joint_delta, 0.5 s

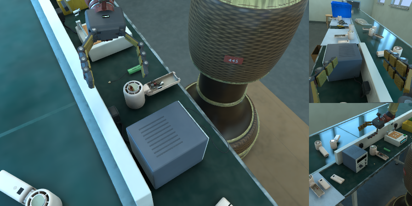R joints 60 24 40 100 84 72 7, 489 -269 216, 81 49 -33, 56 -82 16, 116. Torso joints 246. Camera 822 -65 656, -53 -19 -82, -28 96 -4

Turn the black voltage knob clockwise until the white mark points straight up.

R293257457696490109605433
